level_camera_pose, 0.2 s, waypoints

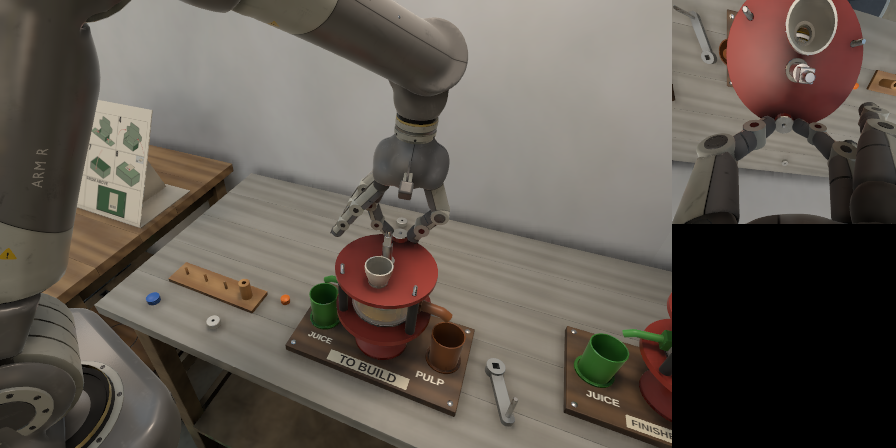R 101 431 536, -4 100 1, -96 -4 28, 21, tips 0 -23 175, 30 104 172, 0 21 177, -30 99 175. Base. Camera 658, -2 61 79, 100 3 0
R525608384496600501404496528021t500500500i500500500m500500500r500500500 B500500500

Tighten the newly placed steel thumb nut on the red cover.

R525608384496600501407496536006t500521492m500467485r500498501
